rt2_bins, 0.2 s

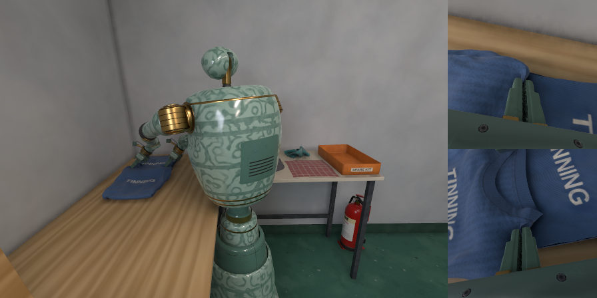R 558 160 861, 37 55 -74, 83 -56 0, 3. L 683 341 857, 36 63 -69, 83 -55 -7, 3. Base. Camera -710 495 1357, 81 -49 -31, -53 -85 -4

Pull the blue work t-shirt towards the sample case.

0 124 131 142 131 134 128 242 124 131 144 126 129 129 242 128 128 128
